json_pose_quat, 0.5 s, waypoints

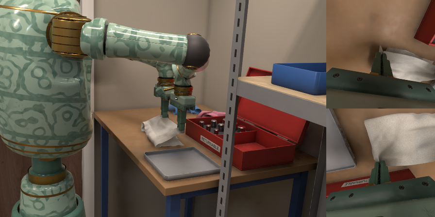R 461 -84 66, 0 -1 -100, 0 100 -1, 3. L 473 92 64, 0 0 -100, -1 -100 0, 3. Base. Camera -109 -1181 449, 40 88 -25, 91 -40 5
{"right": {"position": [0.461, -0.084, 0.066], "rotation": [0.001, 0.000, 1.000, -0.005], "gripper": 0.003}, "left": {"position": [0.473, 0.092, 0.064], "rotation": [0.001, -1.000, 0.003, 0.002], "gripper": 0.003}, "base": [0.000, 0.000, 0.000]}

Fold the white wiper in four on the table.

{"right": {"position": [0.454, -0.092, 0.115], "rotation": [-0.002, 0.000, 1.000, -0.004], "gripper": 0.005}, "left": {"position": [0.463, 0.087, 0.114], "rotation": [0.005, -1.000, 0.003, 0.001], "gripper": 0.005}}
